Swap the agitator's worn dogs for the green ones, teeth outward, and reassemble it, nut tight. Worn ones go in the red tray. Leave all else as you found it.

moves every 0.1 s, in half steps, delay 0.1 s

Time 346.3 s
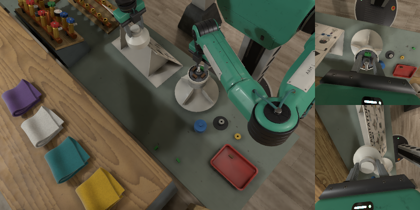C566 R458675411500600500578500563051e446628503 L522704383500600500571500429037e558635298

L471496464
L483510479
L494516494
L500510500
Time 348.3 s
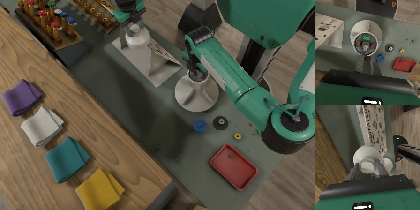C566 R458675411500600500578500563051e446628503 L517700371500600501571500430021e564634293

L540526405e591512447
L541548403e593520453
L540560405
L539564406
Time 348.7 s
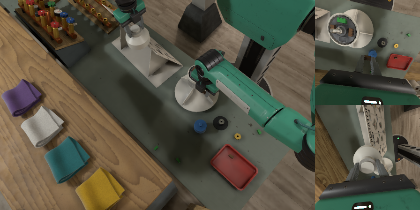C566 R458675411500600500578500563051e446628503 L525707351500600501571500430021e583636282

L538564408
L539564406
L539564406
L540566409e576524490
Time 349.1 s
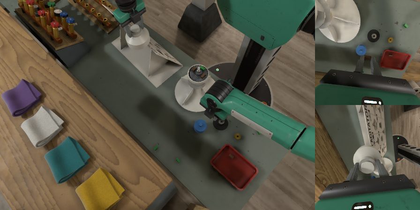C566 R458675411500600500578500563051e446628503 L532721330500600501571500430021e602644275

L538564408e571520493
L539564406e566522497
L538564408e560518499
L537562410
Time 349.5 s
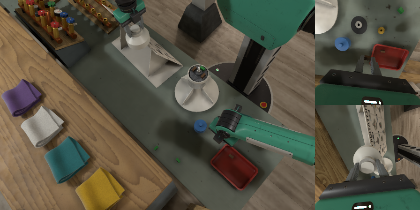C566 R458675411500600500578500563051e446628503 L540735310501600501571500430021e619649273

L533556419
L528548435
L519540460
L509532482
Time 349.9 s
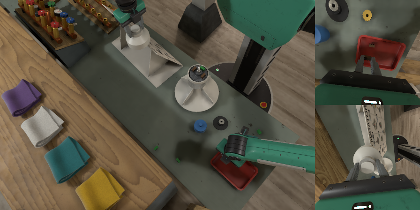C566 R458675410500600500578500563051e446628503 L546747294501600501571500430021e628652274

L503518495
hold
hold
hold
hold
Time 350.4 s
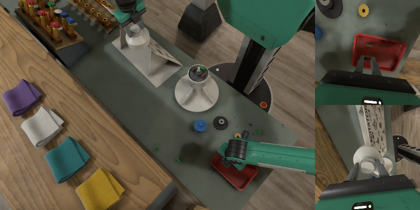C566 R458675411500600500578500563051e446628503 L547751292500600500571500430021e629654274

hold
L499498502
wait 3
L502520501
L502540501
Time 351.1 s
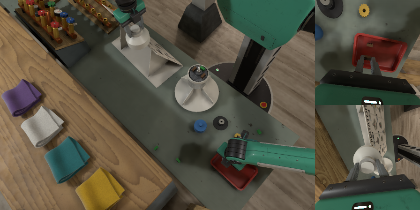C566 R458675411500600500578500563051e446628503 L547751292500600500571500430021e629654274

L501542503
L502530501499500502515e486508500
L502516501499500502507e490506501
L502498501e496498500
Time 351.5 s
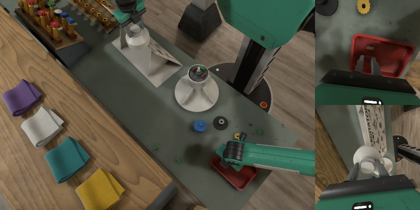C566 R458675410500600501578500563051e446628503 L547759293500600500571500430033e626658274

L502472501e506490499
L499452502500502500514e507478497
L492450502500514500500e499478497
L480460501500532500500
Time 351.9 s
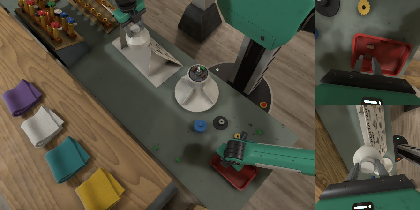C566 R458675411500600500578500563051e446628503 L546754293500600500571500429034e627655274

L467478503500556500500
L458492502500578500500
L453500503500588500500
L450502503500588500500e440494501
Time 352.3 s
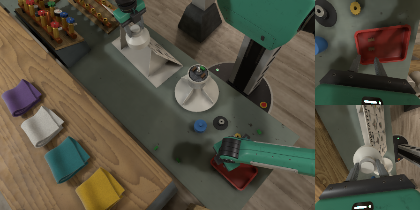C566 R458675411500600500578500563051e446628503 L540749293500600500538500408042e622653274

L450502503500588500500
L448502502502588501500
L450502503502588501500
L451504502500588500500
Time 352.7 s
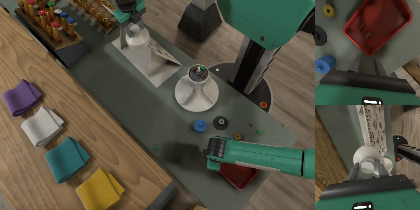C566 R458675411500600500578500563051e446628503 L528750294501600500474500403042e610653275

L451502502499590502500e446498510
L450502503501588503500
L450502503502588501500
L451504502500588500500
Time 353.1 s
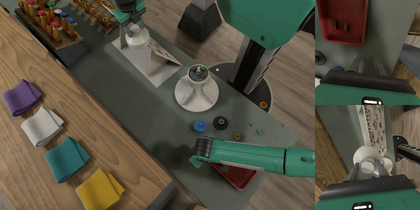C566 R458675411500600500578500563051e446628503 L517751294500600500420500439042e599653277

L451502502499588502500
L451502502499588502500
L451502502500588500500
L450502503502590501500
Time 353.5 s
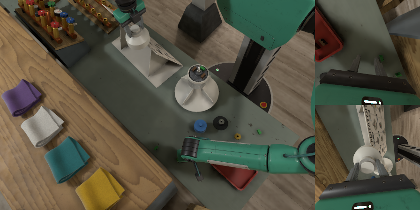C566 R458675411500600500578500563051e446628503 L506752295500600500400500500042e589655280

L450504503502590501500e450510522
L454506501499584502500
L468512501499556502500
L487518501500528500500
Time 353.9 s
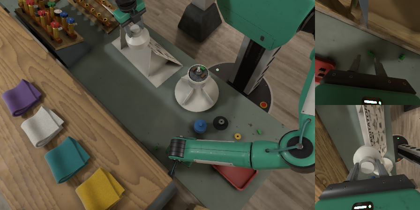C566 R458675411500600500578500563051e446628503 L495753295500600500421500561042e579657284

L498512499500510500500
L502502501
hold
hold
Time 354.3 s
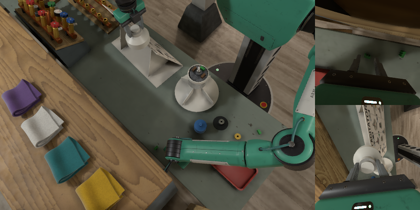C566 R458675411500600500578500563051e446628503 L493756295500600500429500571042e577659286

hold
hold
L503500499
L504500498
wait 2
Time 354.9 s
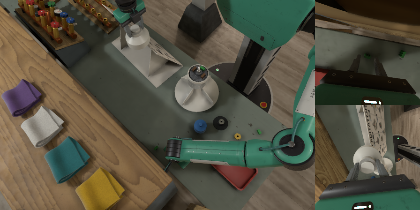C566 R458675411500600500578500563051e446628503 L493756295500600500429500570042e577659286

hold
L502506501500520500500
L502516501500536500500
L502522501500528500500
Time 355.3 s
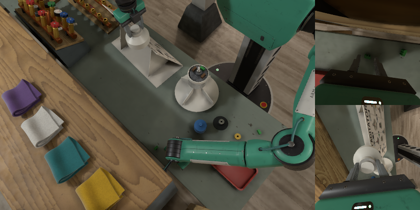C566 R458675411500600500578500563051e446628503 L493757295500600500436500577042e577659286

L503520499
L504510500
L504502500499500502460
L503498499501500503460
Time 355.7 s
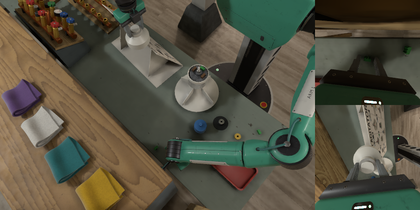C566 R458675411500600500578500563051e446628503 L494761295500600500443500582042e576662287

L503498499502500501464
hold
hold
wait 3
L509472527500498500500
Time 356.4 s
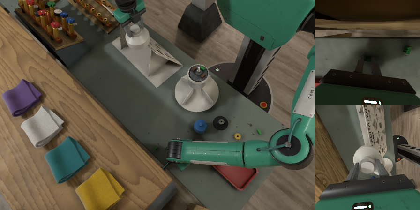C566 R458675411500600500578500563051e446628503 L494761295500600500443500582021e577662286

L516446556500496500500
L521424578500494500500
L526416588500494500500
L527412591500494500500e502444494
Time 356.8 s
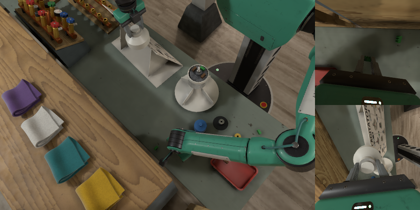C566 R458675411500600500578500563051e446628503 L496751305500600500441500580021e579656284

L527412594501494498500e493446500
L526412593501494498500e490450501
Re499502494 L526412593501494498500e487452506
L527412594501494498500e485450509
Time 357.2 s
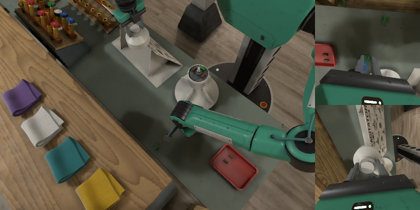C566 R458675411500600500578500563051e446628503 L502733325499600499437500578021e579644283

L526412593501494498500
L526412593501494498500
L526412593501494498500
L527416594500494500500
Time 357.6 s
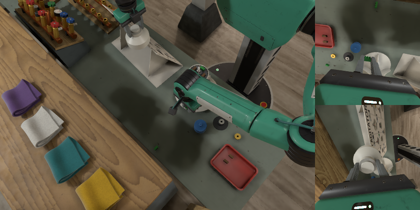C566 R458675411500600500578500563051e446628503 L507714345500600500434500575021e575633286

L528428597502494501500
L528452597502494501500
L526480588501494498500e453478536
L519508567e456496531
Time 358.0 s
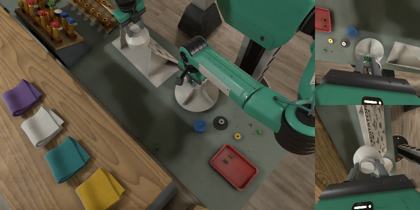C566 R458675411500600500578500563051e446628503 L513700365499600500430500572021e568624292

L512526544
L509538520
L507538504
L504524500
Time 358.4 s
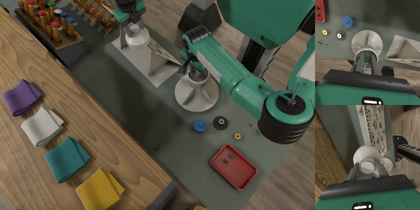C566 R458675411500600500578500563051e446628503 L515704376501600500429501571021e560625297

hold
hold
L503498499
L503500499
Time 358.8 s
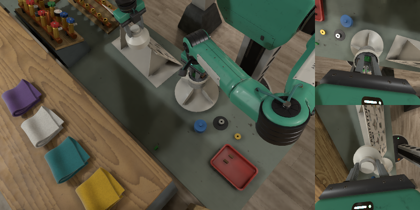C566 R458675411500600500578500563051e446628503 L515708376500600500429500571021e560627297

L503502499500498500500
L504504500
L504506500
L503508502
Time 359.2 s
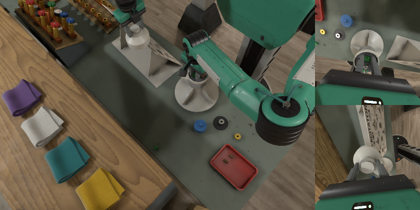C566 R458675411500600500578500563051e446628503 L515708376500600500428500570021e559628297

L503508502
L504506500
L503504499
L503500499
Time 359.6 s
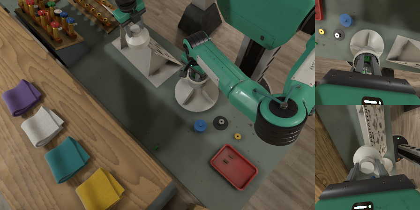C566 R458675411500600500578500563051e446628503 L516710376501600500429500570021e559629298

L503498499
hold
hold
hold
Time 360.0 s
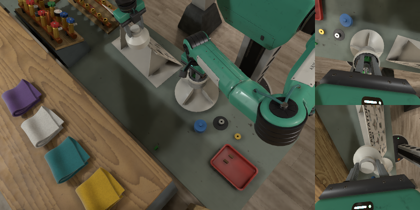C566 R458675411500600500578500563051e446628503 L516710376500600500429500570021e559629297

hold
hold
L503498499500500500515
L503498499499500502512
hold
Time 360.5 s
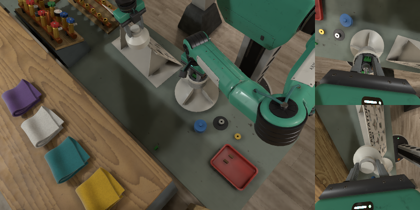C566 R458675411500600500578500563051e446628503 L516710376500600500429500570036e559629297

L503480502
L503452502
L503434499
L503430499
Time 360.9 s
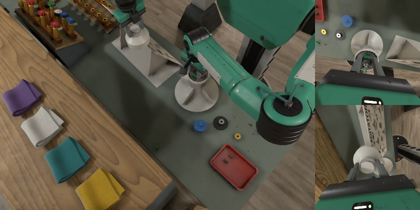C566 R458675411500600500578500563051e446628503 L516704376500600500429500570033e560626297

L507442500500486500504
L512464500500466500500
L514484500500442500500e508482498
L517492499500422500497e509478501
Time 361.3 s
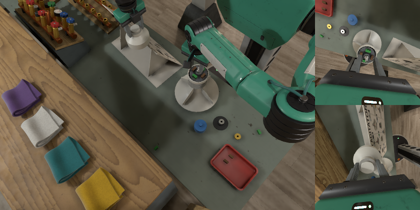C566 R458675411500600500578500563051e446628503 L517694376500600500418500557037e562620297

L519496500500410500500e509478501
L521498501500406500500e509478501
L522498500500406500500
L522500500500408500500
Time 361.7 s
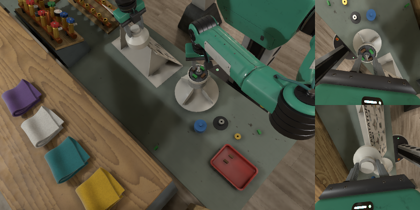C566 R458675411500600500578500563051e446628503 L520693376500600500400500494034e564614297

L522502500500408500500
L517504499500410500500
L514518500500434500500e500490504
L512540500500468500500e491510503
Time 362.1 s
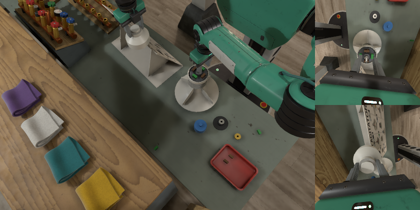C566 R458675411500600500578500563051e446628503 L524694376500600500425500434034e566611297

L509550501
L504548500
L503532499
L504514500
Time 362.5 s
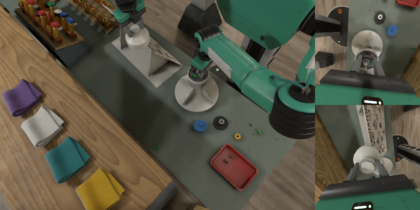C566 R458675411500600500578500563051e446628503 L525704376500600500430500428034e564615298

hold
hold
L502500501
L500510500
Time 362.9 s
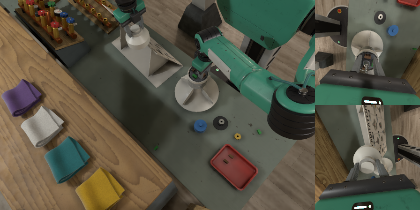C566 R458675411500600500578500563051e446628503 L525705376500600500430500429034e563616298

L500520500
L502522501
L503518499500500500466
hold
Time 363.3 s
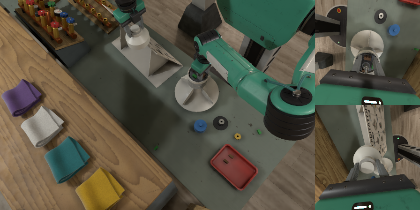C566 R458675411500600500578500563051e446628503 L525709376500600500430500429034e562618298

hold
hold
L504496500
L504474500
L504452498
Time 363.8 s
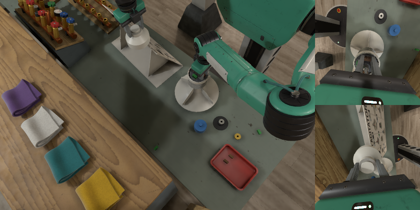C566 R458675411500600500578500563051e446628503 L525710376500600500430500429021e561619298

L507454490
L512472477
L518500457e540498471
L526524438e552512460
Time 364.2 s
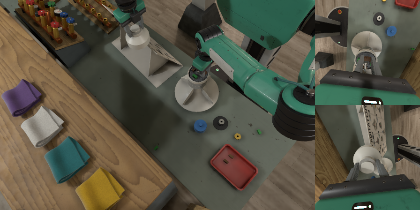C566 R458675411500600500578500563051e446628503 L526702373500600500430500429022e566614296

L534544417e569526449
L540552405e582534446
L544556400e590536449
L542558398e590534456
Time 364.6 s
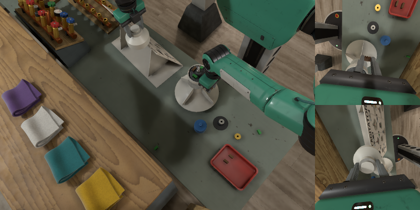C566 R458675411500600500578500563051e446628503 L532710357500600500430500429021e581619286

L542556398e594532461
L542556398e596534467
L543556397e593534474
L540556397e592544479
